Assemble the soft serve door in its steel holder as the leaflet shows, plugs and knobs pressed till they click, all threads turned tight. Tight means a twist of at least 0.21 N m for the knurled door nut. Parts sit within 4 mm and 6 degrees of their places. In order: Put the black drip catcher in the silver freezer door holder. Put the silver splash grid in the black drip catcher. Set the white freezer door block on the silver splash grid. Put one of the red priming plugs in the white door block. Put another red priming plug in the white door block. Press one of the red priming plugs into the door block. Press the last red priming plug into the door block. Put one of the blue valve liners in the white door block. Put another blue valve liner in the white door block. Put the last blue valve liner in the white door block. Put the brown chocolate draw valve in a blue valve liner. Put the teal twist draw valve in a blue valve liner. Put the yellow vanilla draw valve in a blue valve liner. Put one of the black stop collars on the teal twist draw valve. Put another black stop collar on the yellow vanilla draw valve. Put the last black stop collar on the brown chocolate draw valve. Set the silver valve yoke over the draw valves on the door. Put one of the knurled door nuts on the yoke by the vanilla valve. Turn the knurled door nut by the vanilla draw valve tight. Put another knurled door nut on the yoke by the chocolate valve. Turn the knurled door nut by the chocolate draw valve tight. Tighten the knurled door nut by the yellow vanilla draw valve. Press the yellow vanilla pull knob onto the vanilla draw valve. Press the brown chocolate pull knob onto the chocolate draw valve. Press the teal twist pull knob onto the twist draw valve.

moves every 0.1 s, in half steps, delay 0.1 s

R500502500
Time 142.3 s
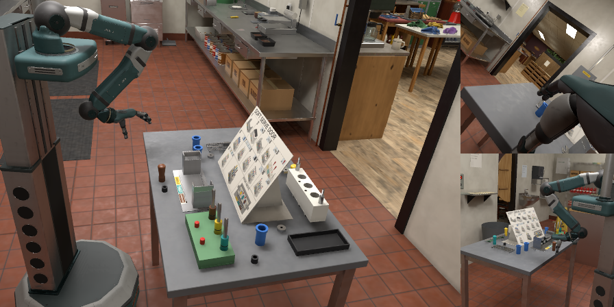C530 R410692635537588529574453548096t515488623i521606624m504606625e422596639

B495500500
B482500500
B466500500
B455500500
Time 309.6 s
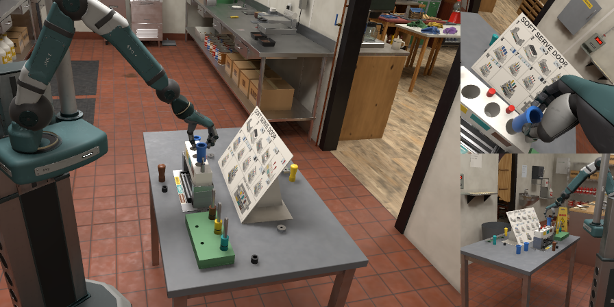C530 R483663553501600500596499527032t515523624i521569625m504571625e397548525

hold
hold
hold
R499504502499498502500
R497506503
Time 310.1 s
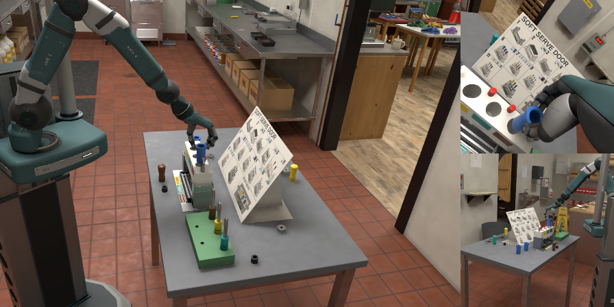C530 R483664553501600500596499527032t515523624i521569625m504571625e397548525

R497508503499498502500
R499508504499498502500
R499510502
R499512502
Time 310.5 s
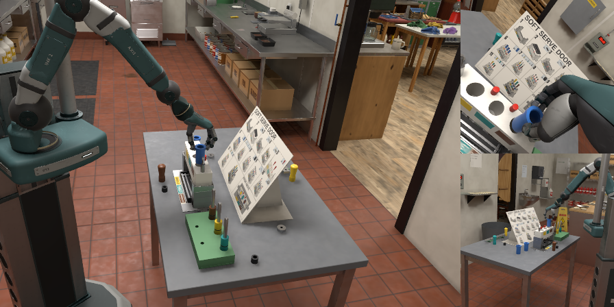C530 R482665554499600499596501529032t515523624i521569625m504571625e398549526

R500512500
R500512500
R498512499
R498514499
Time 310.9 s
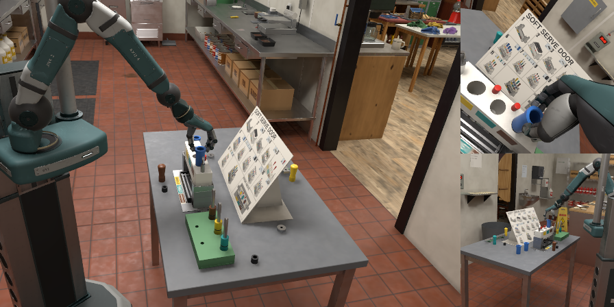C530 R482667554499600499596501529032t515523624i521569625m504571625e399549526

R500514500
R500514500
R500512500
R498512499
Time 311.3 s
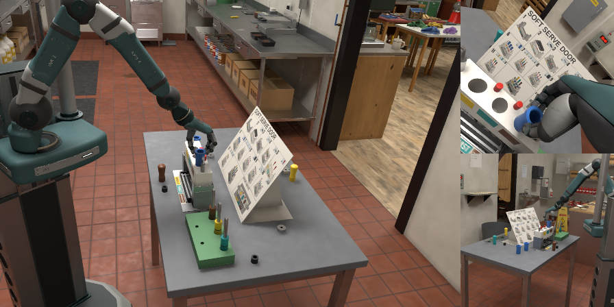C530 R482670554499600499596501529032t515523624i521569625m504571625e401550527

R500512500
R501514498
R501514498
R498514499
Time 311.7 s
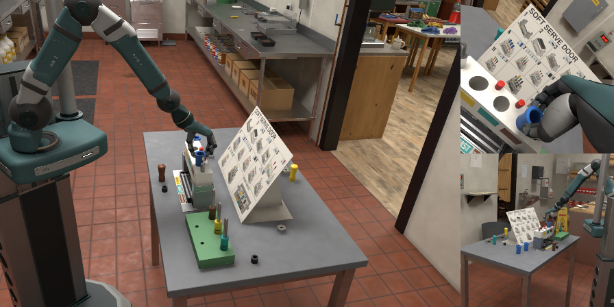C530 R482672554499600499596501529032t515523624i521569625m504571625e403551527

R498512499
R500512500
R500512500
R500514500t502516496m500492497
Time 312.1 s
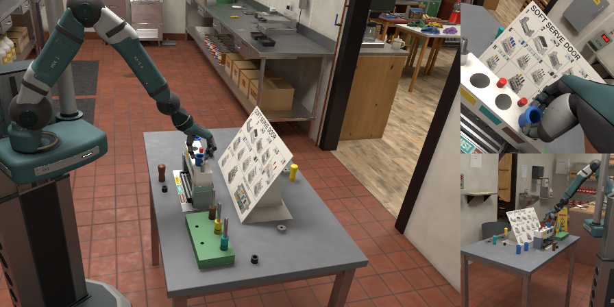C530 R482674554499600499596501529032t515523624i521569625m504571625e404552528

R500514500
R500514500
R500512500
R498512499
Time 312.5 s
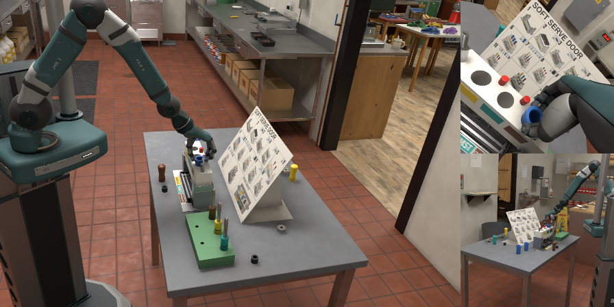C530 R482677554499600499596501529032t516523624i521569625m504570625e406554528

R498512499
R500514500
R500514500
R498512499
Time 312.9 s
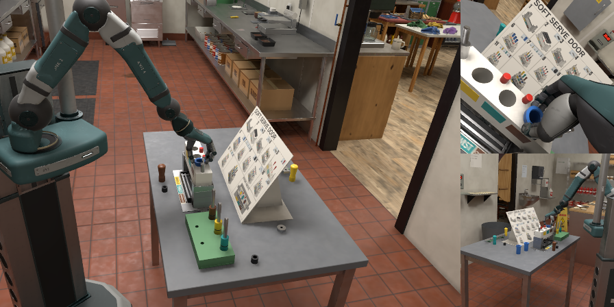C530 R482679554499600499596501529032t516523624i521569625m504570625e408555529

R498508499
hold
R500502500
hold
hold
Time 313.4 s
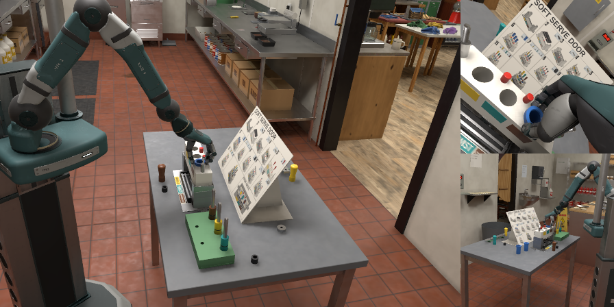C530 R482680554500600499596501529032t516523624i521569625m504570625e408555529

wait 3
Rt500511498i500494499m500495499
R498502499t500503500i500499500m500499500
Rt500498500i500502500m500501500
Rt500497500i500503500m500503500
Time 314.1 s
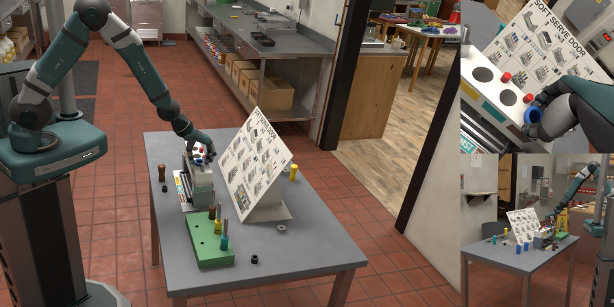C530 R482680554499600499596501529034t516522625i521570626m504571625e408555529

Rt500494500i500507500m500506500
Rt500489500i500513500m500512500
Rt500492500i500514500m500509500
Ri500512499m500504500
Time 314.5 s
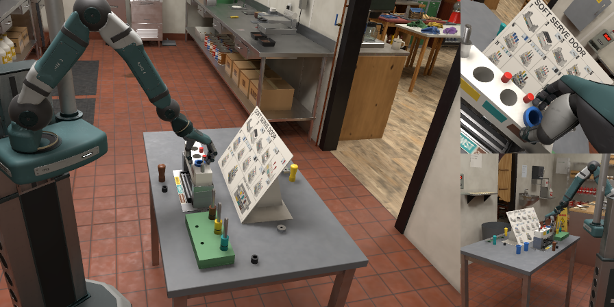C530 R482680554499600499596501529051t516514625i521580626m504581625e408555529

Ri500503500
Ri500497500
R500496500
R500478500
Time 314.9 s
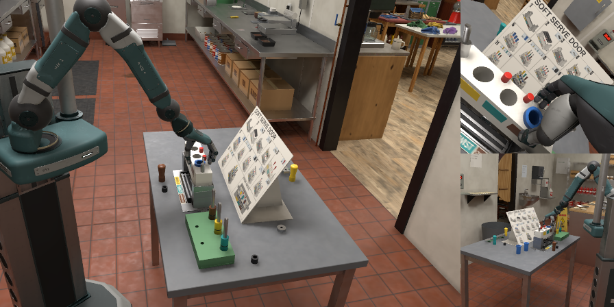C530 R482680554499600499596501529057t516511624i521584625m504582625e408555529

R502452507
R502424529500494500500
R505414560500488500500t499498500i500501500m500502500
R510438596500482500500
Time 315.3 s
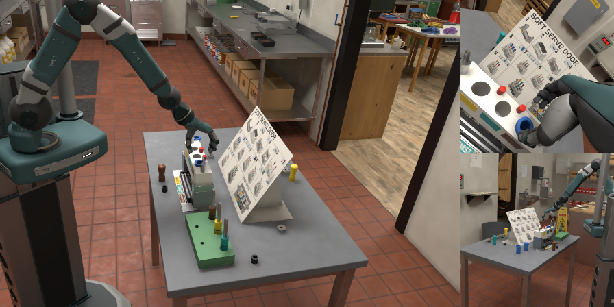C530 R483667558500600499595501532056t516511624i521583625m504582625e402551528

R514474624500478500500
R514500636500476500500t500499500i500501500
R508512640500476500500
R498516643503476499500
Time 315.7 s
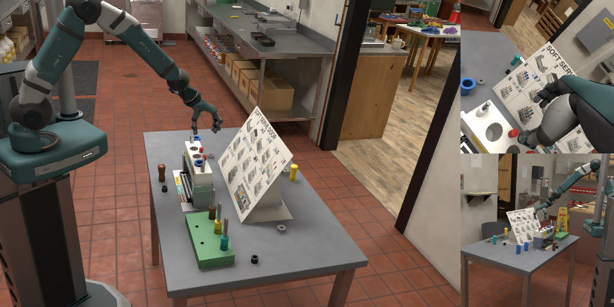C530 R485662583499600499588501547060t515510625i521584625m504584625e401552535

R490518642503476499500
R480520640503478499500
R470522639503478499500
R465524636503478499500
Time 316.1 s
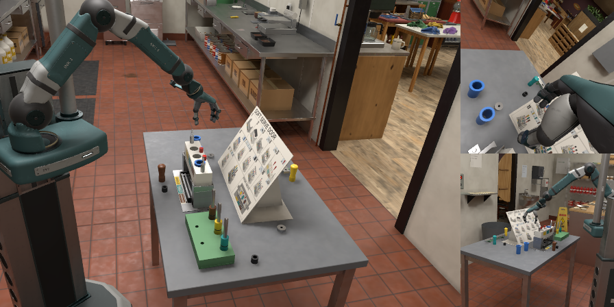C530 R483665612500600499579501561060t515509625i521584625m504584625e406560547

R463532634503478499500
R464550626503480499500
R469570608502484501500
R478586573502490501500
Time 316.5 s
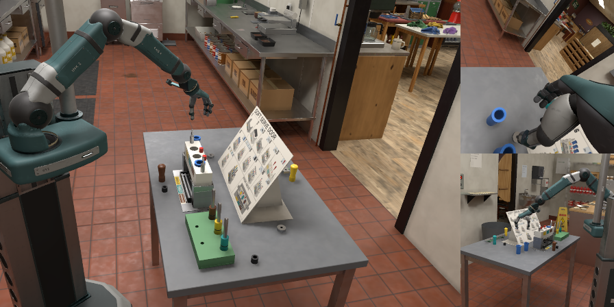C530 R476673638500600499569501572060t515509625i521584625m504584625e407570561

R487588540503494499500
R492570514
R497544503
hold
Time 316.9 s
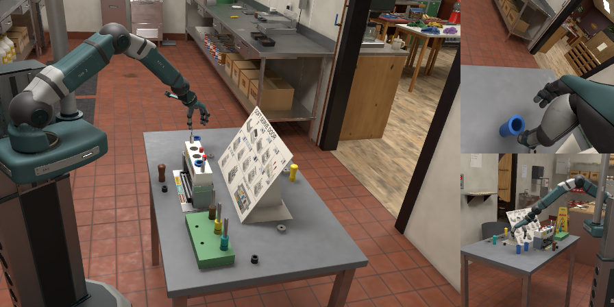C530 R473688646500600500567500575060t515509625i521584625m504584625e410581570

R500506500
hold
hold
R501520498
R501538498
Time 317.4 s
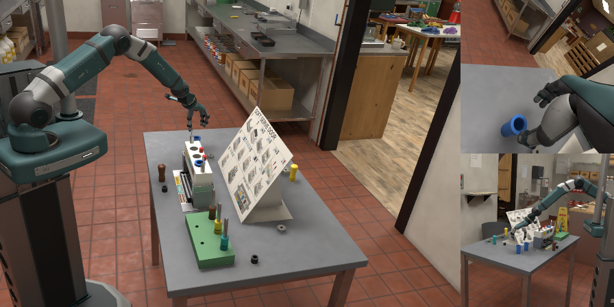C530 R473690646500600500567500575060t515509625i521584625m504584625e411583570

R503552499t500505500i500497500m500498500
R502554501t500504500i500496500m500496500
R501548498t500505500m500498500
R499532497t500500499i500499500
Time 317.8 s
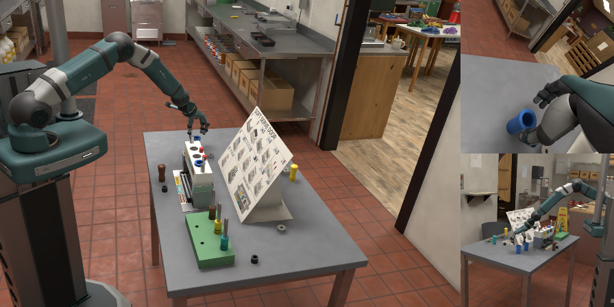C530 R474700646500600500567500574054t515513625i521581625m504581625e413589573

R498516499t500500499m500499500
Rt500499500
R500502500500500500500
Rt500505501i500495500m500495500
Rt500505500
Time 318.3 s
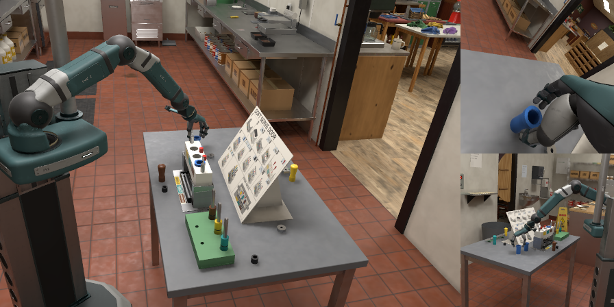C530 R474703646500600500567500574053t515513624i521581625m504580625e414591573

Rt500505500i500495500m500495500
Rt500504500i500495500m500495500
Rt500504500i500495500m500495500
Rt500504500i500495500m500495500
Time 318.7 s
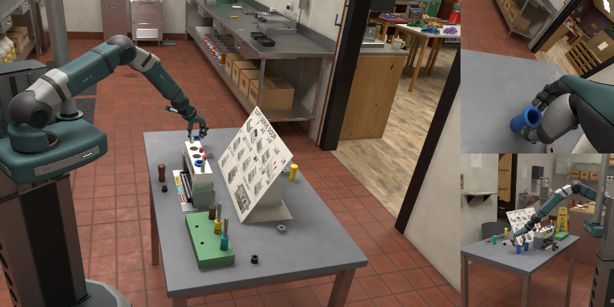C530 R474703646500600500567500574041t515519624i521574625m504574625e414591573

Rt500504500i500495500m500495500
Rt500499500i500498500m500498500
Rt500506499i500497499m500499499
Rt501514497i500494498m501497498
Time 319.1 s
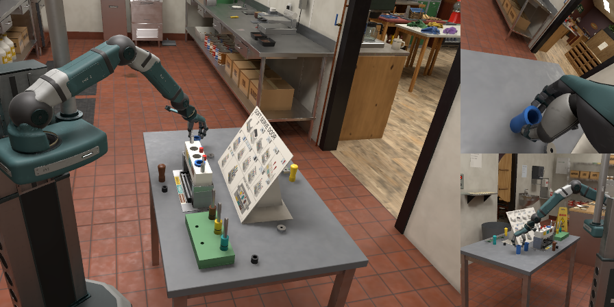C530 R474703646500600500567500574036t515519625i521570625m504570626e414591573

Rt501519495i499491497m501495498
Rt501517496
Ri499489498m500493499
Rm500493498
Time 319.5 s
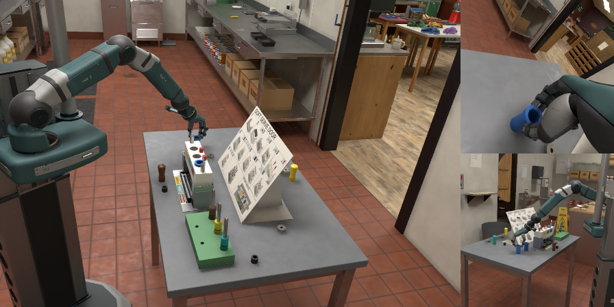C530 R474703646500600500567500574033t515523624i521570625m504570625e414591573

Rt500511498i500492499m500495499
hold
hold
R501482498
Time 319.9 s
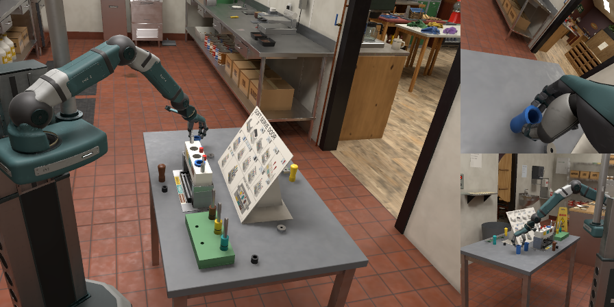C530 R474703646500600500567500574033t515522624i521570625m504570625e414591573

R500456496
R503422482500502500500
R508398462500506500500
R513396432500510500500t501513497
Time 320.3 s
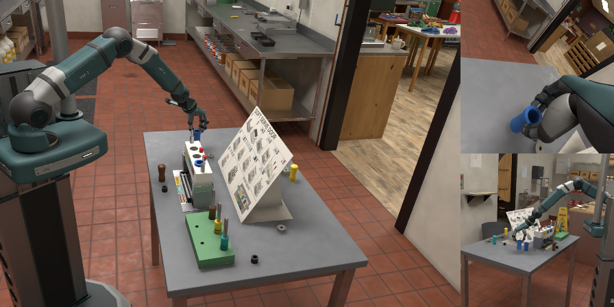C530 R474691643501600500568499574033t515522624i522570625m504570625e412585571

R518408408500514500500t502514497i499491498m500494498
R523422391499516502500t502516497i499490498
R524434383499518502500t502517496i499490497
R520442377499520502500
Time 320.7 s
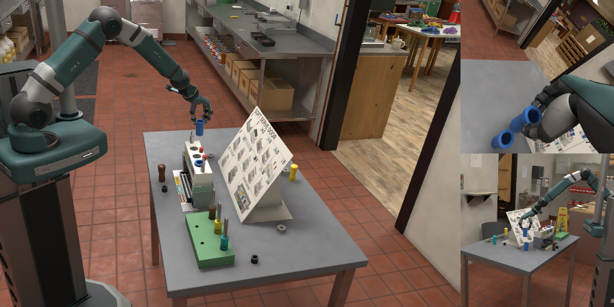C530 R478672624501600501575499566033t516522624i521570625m504570625e408567558

R515446373499520502500
R508452368497520501500
R503458364497520501500
R497466364498522499500
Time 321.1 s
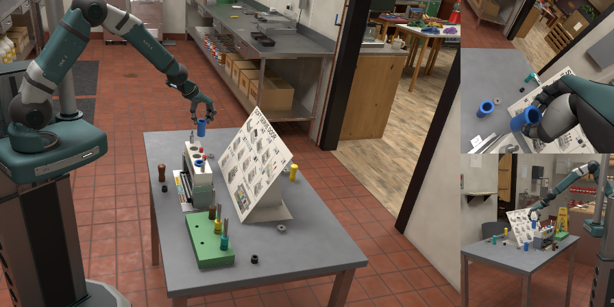C530 R481661598501600501584499554032t516522624i521570625m503570625e402555543

R492476366500522500500
R490502381499520502500
R494526405497516501500
R499538442497510501500
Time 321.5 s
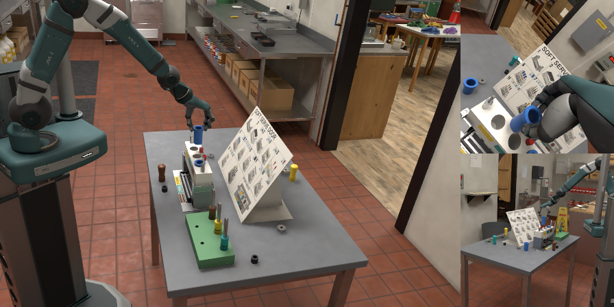C530 R479658573501600501591499541032t516522624i521570625m503570625e394548531

R502536473t500514497i500491498
R502524490t500511498i500493499m501496499
hold
hold
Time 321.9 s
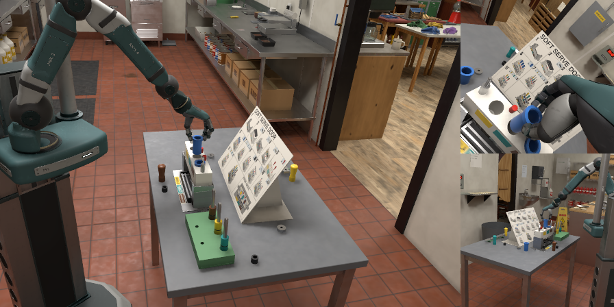C530 R479664568500600500592500538033t515522624i522570625m504570625e397549530

hold
hold
R498506499501500498500
R496510499
R496512499499500497500
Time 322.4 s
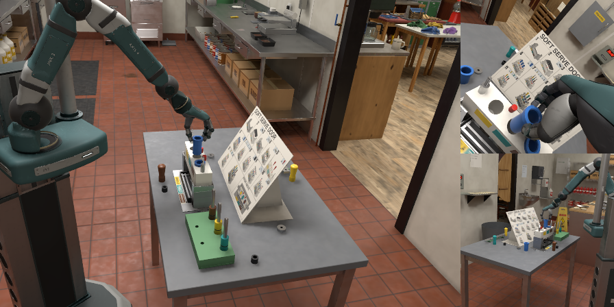C530 R479664568501600500592499538033t515522624i522570625m504570625e397549530

R500512500
R500514500
R500514500500500500500
R500512500
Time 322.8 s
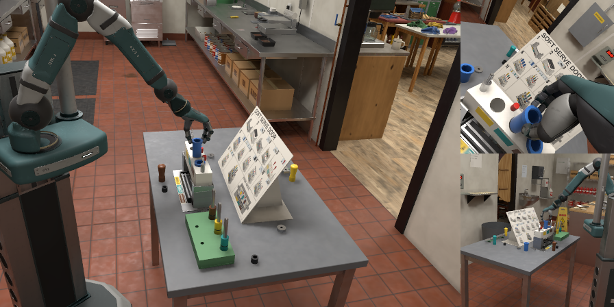C530 R479666568502600500592498539033t515522624i522570625m504570625e398549530

R500512500
R500512500
R498514499
R498514499
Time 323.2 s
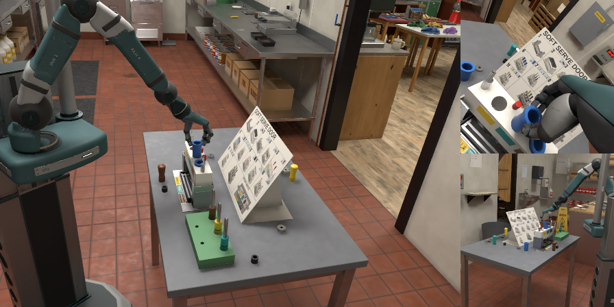C530 R479669568502600500592498539033t515522624i522570625m504570625e400550531

R501512498
R501512498
R500512500
R498514499
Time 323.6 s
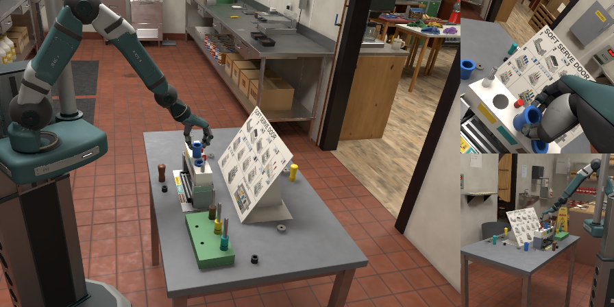C530 R479671568502600500592498539033t515522624i522570625m504570625e401551532

R500514500
R500512500
R500512500
R498512499
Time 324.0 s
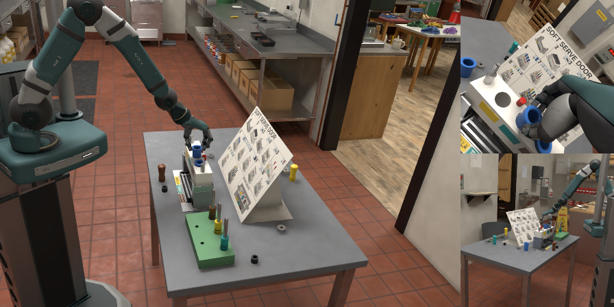C530 R479674568502600500592498539033t515522624i522570625m504570625e403552532

R498514499
R500514500
R500514500
R500512500
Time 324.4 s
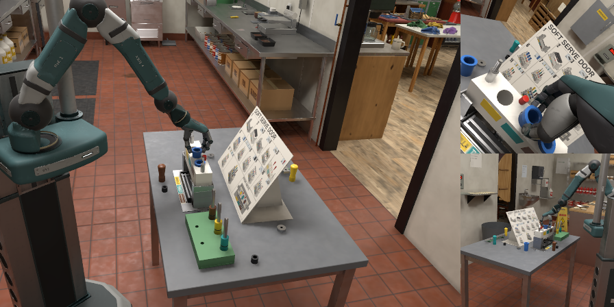C530 R479676568502600500592498539033t515522624i522570625m504570625e405554533

R500512500
R500512500
R500512500
R498512499
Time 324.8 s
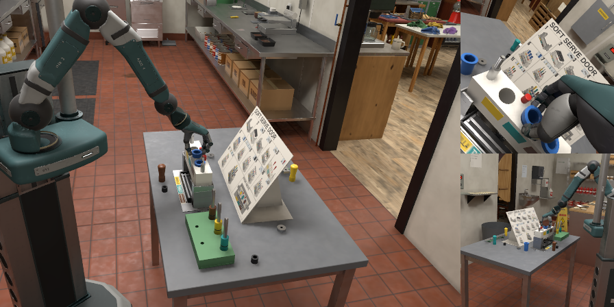C530 R479678568502600500592498539033t515522624i522570625m504570625e406555534

R498512499
R501510498
Rt501512497i499492498m500495498
Rt501514497i499491498m500494498
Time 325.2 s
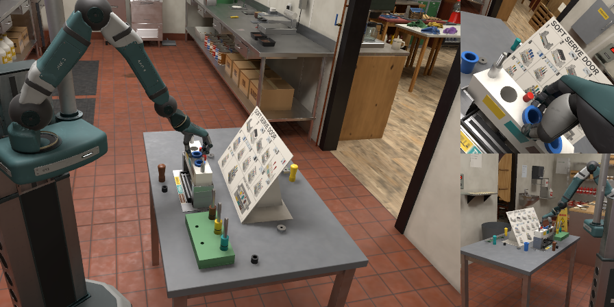C530 R479680568502600500592498539033t515522624i522569625m504570625e407556534

Rt502516496
R500502500500500500500t502517496i499490497
hold
hold
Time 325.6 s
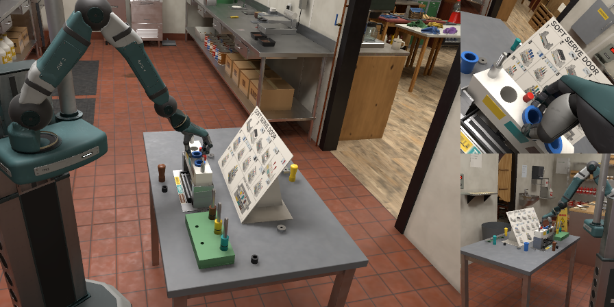C530 R479680568502600500592498539033t516522624i521569625m504569625e407556534

hold
Rt501515497i500491498
R501504498t500507499i500496499m500498499
Rt500499500i500501500m500501500
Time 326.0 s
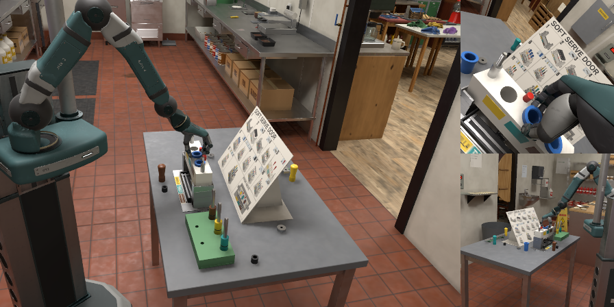C530 R479680568502600500592498539033t516522624i521569625m504569625e407556534

R499506497t500497500i500503500m500503500
Rt500495500i500504500m500504500
Rt499489500i500511500m500512500
Rt499489500i499513500m500514500
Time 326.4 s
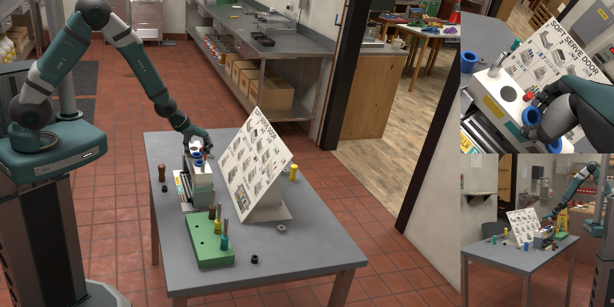C530 R479680568503600500592497539040t516518624i522572625m504573625e407556534

R500504500t499494500i499513500m501513500
Rt500499500i499509500
Ri500500501m500499500
Rt500501500i501496500m500496500
